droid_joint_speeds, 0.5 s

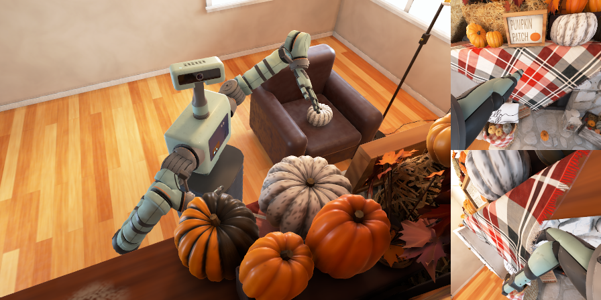R joints -14 74 72 130 -99 86 -115, 282 -351 1487, 42 83 -36, 88 -47 -6, 81, tips 13 -10 103, 18 89 104, 3 90 105. L joints 113 64 -51 98 144 -89 97, 345 29 1583, -25 -58 -77, -94 32 6, 25, tips 47 -87 63, 22 -121 81, 3 -128 86. Torso joints 441. Camera 470 -741 2209, -30 59 -75, 91 42 -3

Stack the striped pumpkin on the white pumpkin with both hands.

[-0.21, 0.08, 0.85, -0.27, -0.18, 0.60, -0.07, 0.00, 0.000, 0.000, 0.000, 0.000, 0.000, 0.000, 0.000, 0.000, 0.000, -0.17, -0.31, 0.14, 0.20, -0.45, 0.83, 0.14, 0.68, 0.000, 0.000, 0.000, 0.000, 0.000, 0.000, 0.000, 0.000, 0.000, 0.000]
